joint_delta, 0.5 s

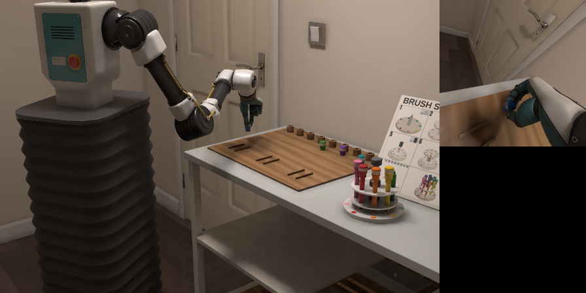R joints 10 24 102 28 -71 -6, 501 -330 84, 4 0 -100, 98 19 4, 13, tips 14 33 124, 25 61 126, 5 61 125, -9 41 57, -21 40 52. Torso joints 402. Base. Camera -1402 -1099 691, 86 40 -32, 41 -91 -3

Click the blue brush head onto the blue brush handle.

R500504497505503500487t504527489i496484494m500488495r499501499l500501499 B497460460
